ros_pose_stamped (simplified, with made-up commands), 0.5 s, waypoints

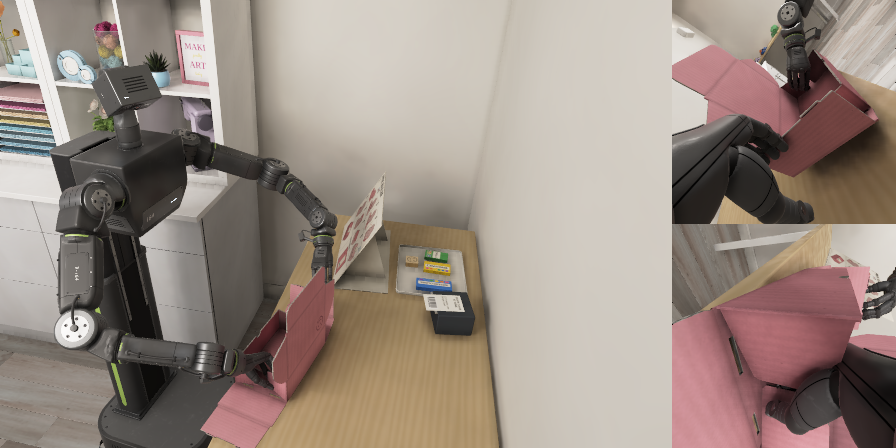R 573 -255 21, 70 -5 -71, 6 100 0, 0, tips 14 29 104, 18 40 105, 4 38 102, -10 35 101, -23 39 91. L 597 62 113, 22 -18 -96, -12 97 -21, 57, tips 12 -5 105, 18 -75 105, 3 -75 105, -11 -74 102, -22 -73 92. Base. Camera 945 -1017 979, -24 83 -50, 96 29 3
right_pose: {position: {x: 0.5728, y: -0.2554, z: 0.0208}, orientation: {x: 0.028, y: 0.925, z: -0.014, w: 0.379}}
right_gripper: {position: 0.0000}
right_thumb: {thumb_x: 0.0139, thumb_y: 0.0287, thumb_z: 0.1037}
right_index: {index_x: 0.0176, index_y: 0.0398, index_z: 0.1047}
right_middle: {middle_x: 0.0038, middle_y: 0.0380, middle_z: 0.1023}
right_ring: {ring_x: -0.0101, ring_y: 0.0353, ring_z: 0.1006}
right_little: {little_x: -0.0227, little_y: 0.0390, little_z: 0.0908}
left_pose: {position: {x: 0.5966, y: 0.0621, z: 0.1126}, orientation: {x: -0.069, y: 0.987, z: -0.099, w: 0.104}}
left_gripper: {position: 0.0570}
left_thumb: {thumb_x: 0.0122, thumb_y: -0.0053, thumb_z: 0.1046}
left_index: {index_x: 0.0179, index_y: -0.0750, index_z: 0.1054}
left_middle: {middle_x: 0.0033, middle_y: -0.0748, middle_z: 0.1053}
left_ring: {ring_x: -0.0106, ring_y: -0.0741, ring_z: 0.1023}
left_little: {little_x: -0.0223, little_y: -0.0730, little_z: 0.0922}
base: {forward: 0.0000, left: 0.0000, turn_left: 0.000}

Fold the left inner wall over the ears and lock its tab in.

right_pose: {position: {x: 0.5730, y: -0.2528, z: 0.0190}, orientation: {x: 0.023, y: 0.925, z: -0.011, w: 0.380}}
right_gripper: {position: 0.0006}
right_thumb: {thumb_x: 0.0118, thumb_y: 0.0564, thumb_z: 0.0904}
right_index: {index_x: 0.0145, index_y: 0.0169, index_z: 0.0918}
right_middle: {middle_x: 0.0039, middle_y: 0.0373, middle_z: 0.1011}
right_ring: {ring_x: -0.0104, ring_y: 0.0351, ring_z: 0.1004}
right_little: {little_x: -0.0226, little_y: 0.0388, little_z: 0.0908}
left_pose: {position: {x: 0.5908, y: -0.0170, z: 0.1047}, orientation: {x: -0.034, y: 0.974, z: -0.205, w: 0.096}}
left_gripper: {position: 0.0571}
left_thumb: {thumb_x: 0.0122, thumb_y: -0.0058, thumb_z: 0.1046}
left_index: {index_x: 0.0179, index_y: -0.0740, index_z: 0.1054}
left_middle: {middle_x: 0.0037, middle_y: -0.0753, middle_z: 0.1056}
left_ring: {ring_x: -0.0103, ring_y: -0.0746, ring_z: 0.1025}
left_little: {little_x: -0.0239, little_y: -0.0763, little_z: 0.0910}
base: {forward: 0.0003, left: 0.0002, turn_left: 0.001}
